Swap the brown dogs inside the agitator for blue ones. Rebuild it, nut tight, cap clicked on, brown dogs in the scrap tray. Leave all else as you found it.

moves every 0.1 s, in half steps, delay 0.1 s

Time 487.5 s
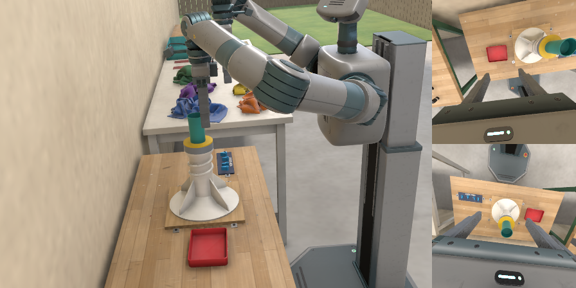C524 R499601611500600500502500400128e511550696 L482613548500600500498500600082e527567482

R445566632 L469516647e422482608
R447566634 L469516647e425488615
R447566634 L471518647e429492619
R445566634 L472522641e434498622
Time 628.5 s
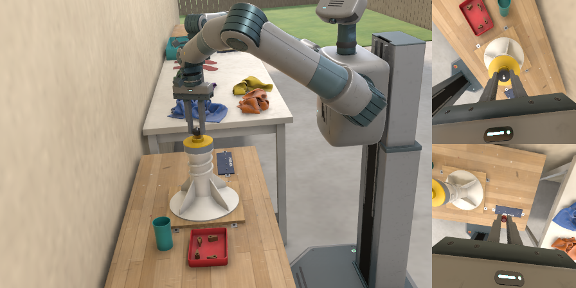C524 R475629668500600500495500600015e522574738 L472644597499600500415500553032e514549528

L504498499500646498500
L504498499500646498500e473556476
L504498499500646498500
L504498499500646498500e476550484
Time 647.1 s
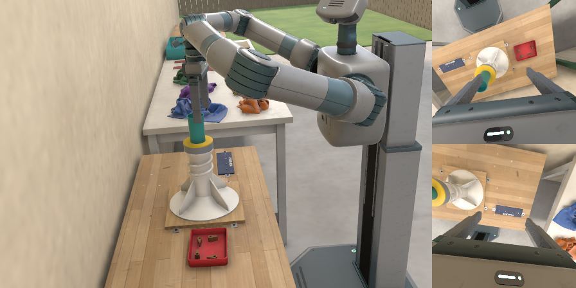C524 R475629667500600500495500600128e522574738 L481617566499600500485500401127e521568489

L530496413e545518436
L520496442
L513498467
hold
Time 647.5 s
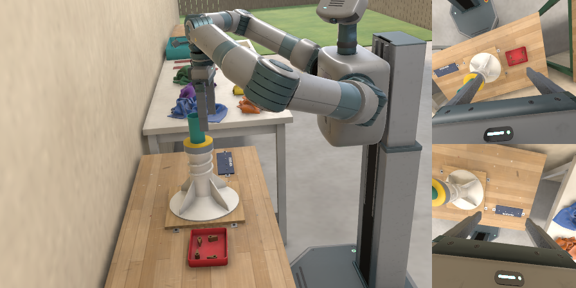C524 R475629667500600500495500600128e522574738 L485617551500600500485500401127e527571480

hold
L502498500
hold
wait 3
L504498503
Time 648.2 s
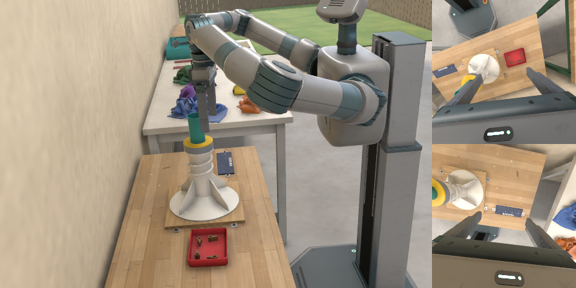C524 R475629667500600500495500600128e522574738 L486617550500600499485500401127e528571480

hold
hold
hold
L502498500
hold
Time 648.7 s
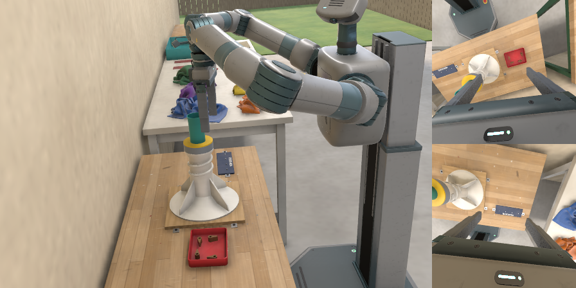C524 R475629667500600500495500600128e522574738 L486617550500600499485500401127e527571480

hold
hold
hold
hold
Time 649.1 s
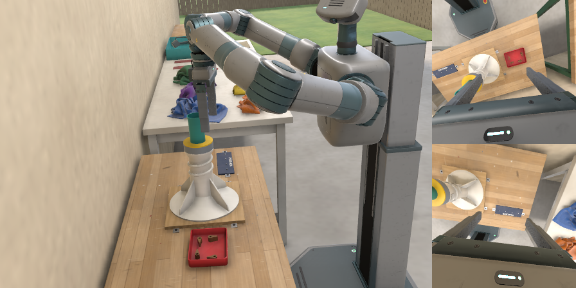C524 R475629667500600500495500600128e522574738 L486617550500600499485500401127e527571480

hold
hold
hold
hold
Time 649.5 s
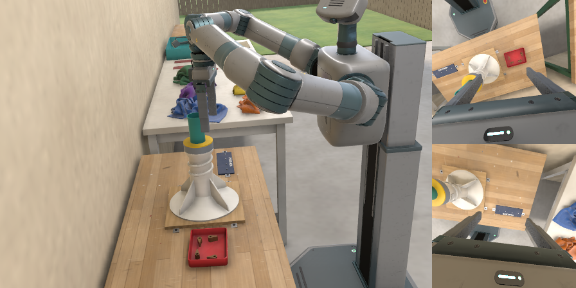C524 R475629667500600500495500600128e522574738 L486617550500600499485500401127e527571480

done
